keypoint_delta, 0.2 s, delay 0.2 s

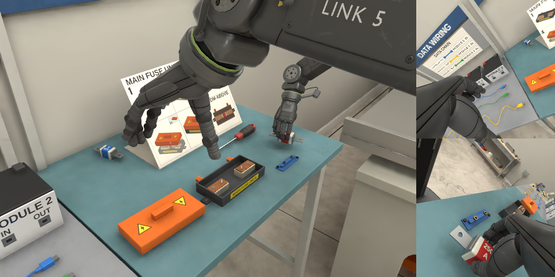R 266 601 1019, 0 100 0, -41 0 -91, 27, tips 13 18 104, 18 58 106, 3 58 105, -11 57 103, -23 53 92. L -39 222 363, 0 100 0, 89 0 -46, 81, tips 13 10 103, 18 -89 104, 3 -90 105, -11 -90 102, -24 -88 86. Base. Camera 648, 0 51 86, 100 1 0

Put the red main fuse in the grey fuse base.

R455439455504501478495501522t501519495i499488497m500495499r500498500l500501500 L501500499499500501499500501
